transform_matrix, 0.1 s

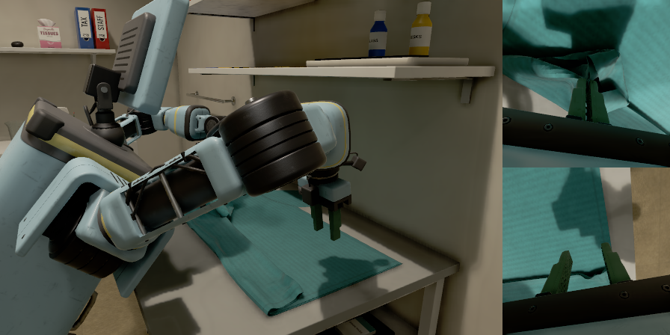R 541 -285 904, 17 1 -99, 0 -100 -1, 42. L 492 185 857, -10 -4 -99, 41 -91 -1, 4. Base. Camera 55 -799 1236, 48 83 -27, 86 -50 0
right matrix: 0.985 0.004 0.172 0.541 0.003 -1.000 0.009 -0.285 0.172 -0.009 -0.985 0.904; gripper: 0.042
left matrix: 0.907 0.409 -0.103 0.492 0.408 -0.912 -0.035 0.185 -0.109 -0.010 -0.994 0.857; gripper: 0.004
base: 0.000 0.000 0.000

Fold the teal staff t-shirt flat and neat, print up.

right matrix: 0.985 0.004 0.172 0.541 0.003 -1.000 0.010 -0.285 0.172 -0.009 -0.985 0.905
left matrix: 0.947 0.292 -0.134 0.504 0.290 -0.956 -0.031 0.186 -0.137 -0.009 -0.991 0.859; gripper: 0.006
